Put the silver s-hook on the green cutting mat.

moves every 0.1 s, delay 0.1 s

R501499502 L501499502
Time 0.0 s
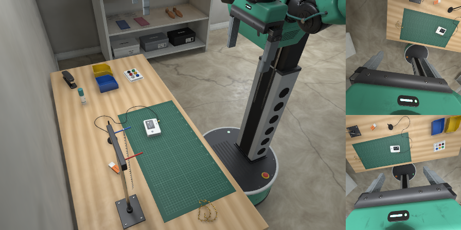C543 R473583483500600500459500591110e474551574 L544573380501600500459500591110e638518378

L503499499498500503500
L505501496496500508495
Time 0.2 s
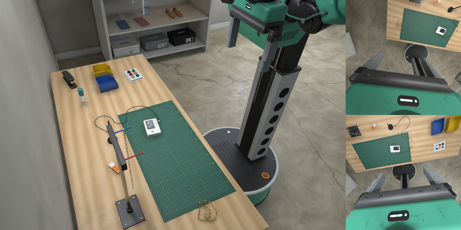C543 R473583483500600500459500591110e474551574 L544573380500600500459500591110e638518378

L508502493494500513500
L511503490493500515492
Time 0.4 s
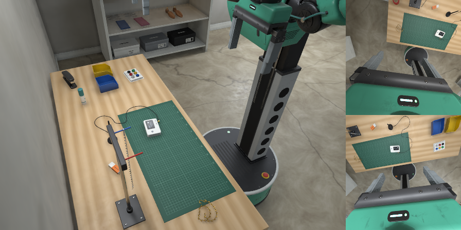C543 R473583483500600500459500591110e474551574 L545574379493600497459500591105e641520377

L511504488492500516500
L509505488492500517497
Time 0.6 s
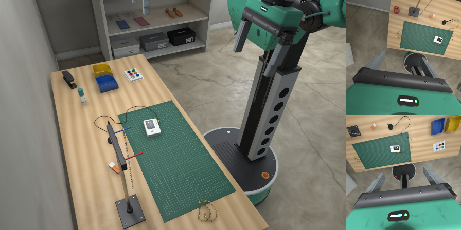C543 R474583483500600500459500591110e474551574 L548575376482598492459500591102e649526375

L505507488492500517500
L503509489492499517500
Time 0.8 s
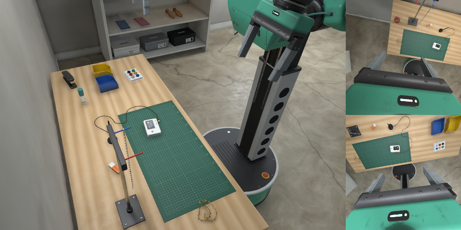C543 R474583483500600500459500591110e474551574 L549576373469594487459500591099e656536372

L500511490492499516500
L496512492492500516500
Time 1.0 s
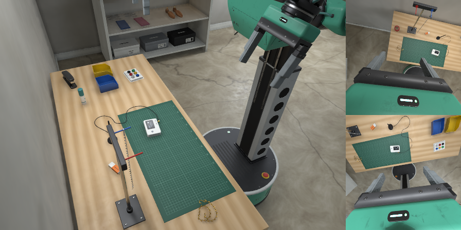C543 R473583483500600500459500591110e474551574 L549578371457589481459499591099e661550369

L492513494492500516494e485595489
L488513495492500516500e482587497
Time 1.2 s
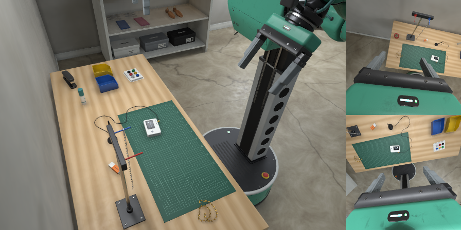C543 R474583483500600500459500591110e474551574 L548581369447582477460499591093e661569366

L484515496492499516495e485570505
L479515498491499516500e489554508
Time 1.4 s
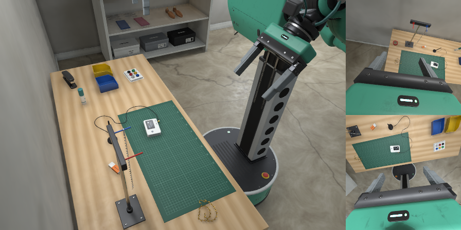C543 R473583483500600500459500591110e474551574 L544584367438573473460499591088e657588365

L472519501493499513491e492531505
L463524503496500508500e490506497
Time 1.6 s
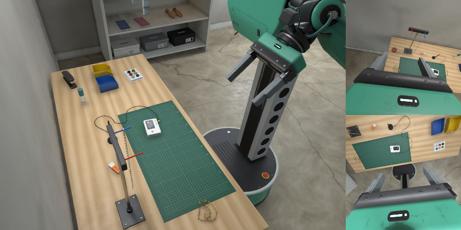C543 R473583483500600500459500591110e474551574 L539587367430564469459500591079e654601367

L457527505498500504491e475503493
L455528506499500502500e460519495
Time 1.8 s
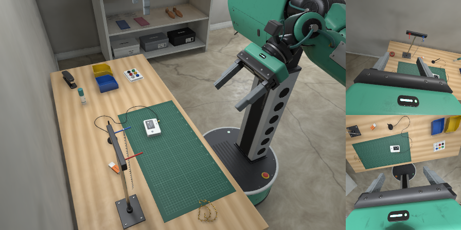C543 R474583483500600500459500591110e474551574 L531593368427560467459500591070e652603367

L453527509499500501491
L452526510
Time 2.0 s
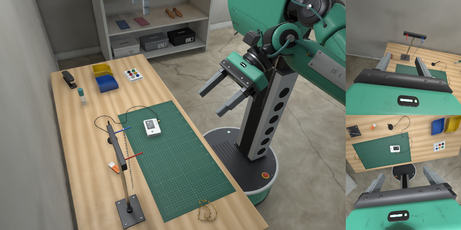C543 R473583483500600500459500591110e474551574 L521599369426559467459500591061e645606366

L452524512500501500492
L453524512500501501500
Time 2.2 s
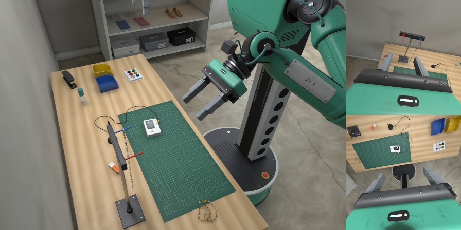C543 R473583483500600500459500591110e474551573 L511604371426559467459500591053e633614366

R501499502 L453524512499500501491
L453523512
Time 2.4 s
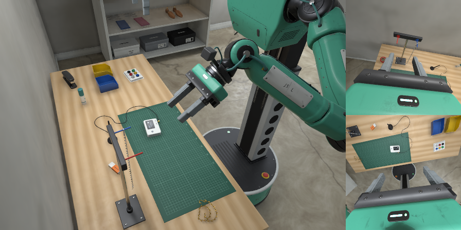C543 R473583483500600500459500591110e474551574 L501609373426558467459500591044e623620369

L454522512500500500493
L457520511
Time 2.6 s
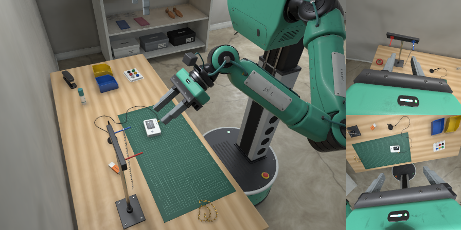C543 R473583483500600500459500591110e474551574 L491614376426558467459500591037e613625372

L466517509500500500497
L477511506
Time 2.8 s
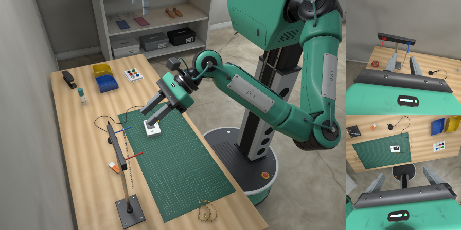C543 R473583483500600500459500591110e474551573 L482618378425558467459500591034e605629375

L489505503
L497501501
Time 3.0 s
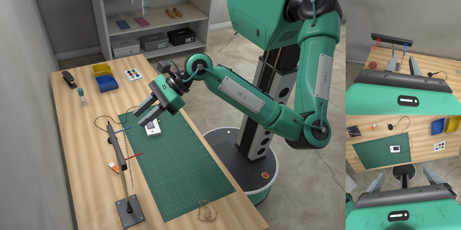C543 R473583483500600500459500591110e474551573 L478620379425558467459500591034e600630378

hold
L501499501
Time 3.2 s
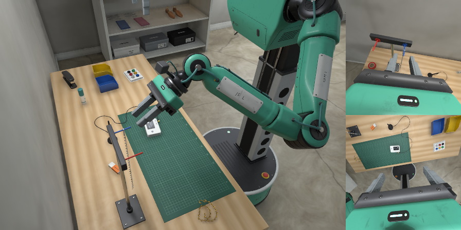C543 R473583483500600500459500591110e474551574 L477621379425558467459500591034e599631378

hold
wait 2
L502498502
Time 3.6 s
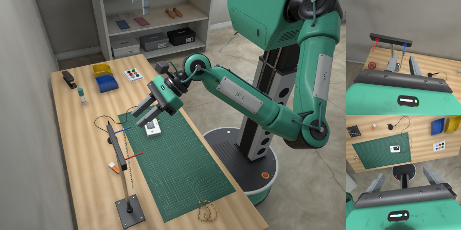C543 R473583483500600500459500591110e474551574 L477621379425558467459500591034e599631378

hold
hold
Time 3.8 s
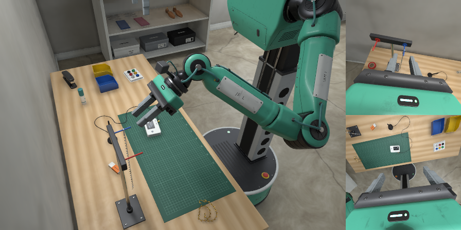C543 R473583483500600500459500591110e474551574 L477620379425558467459500591034e599630378

hold
L497501500
L492505498500500500497
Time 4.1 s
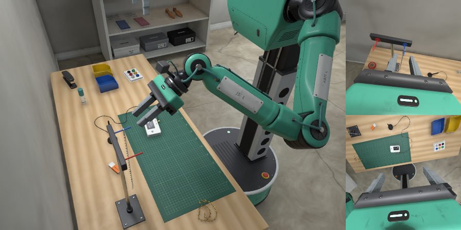C543 R473583483500600500459500591110e474551574 L477620379425558467459500591034e599630378

L486510495
L481513493500500501497
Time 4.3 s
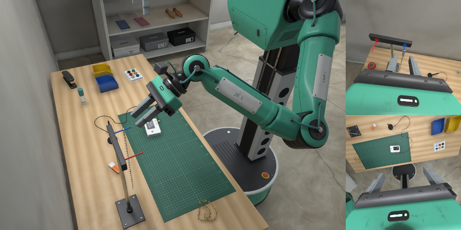C543 R473583483500600500459500591110e474551574 L476622379426558467459500591031e598631379

L482512494
L486509495
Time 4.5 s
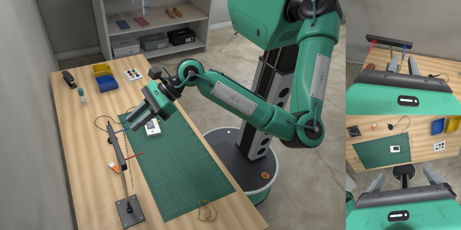C543 R473583483500600500459500591110e474551573 L472624377425558467459500591028e596632380

L490507496
L493505497
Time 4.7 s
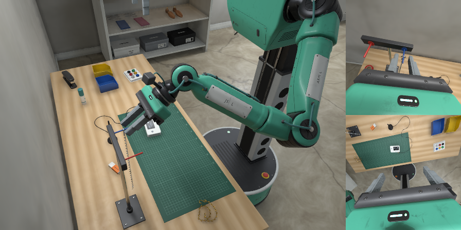C543 R473583483500600500459500591110e474551573 L468627376425557467459500591028e594632381

L496502499
L499500501499500500497
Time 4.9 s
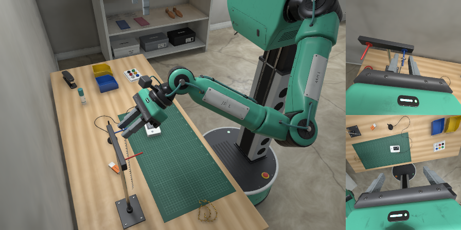C543 R473583483500600500459500591110e474551574 L466628375425557467459500591028e593632382

L501499502500500500497
L501498501500500500500
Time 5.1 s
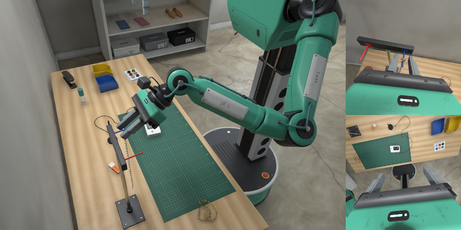C543 R473583483500600500459500591110e474551574 L466629375425557466459500591028e593633382

L501498501500500500475
hold
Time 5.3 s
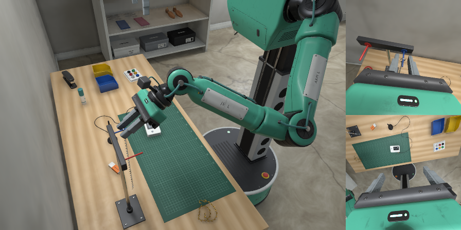C543 R473583483500600500459500591110e474551574 L466629375425557467459500591025e593633382

hold
hold
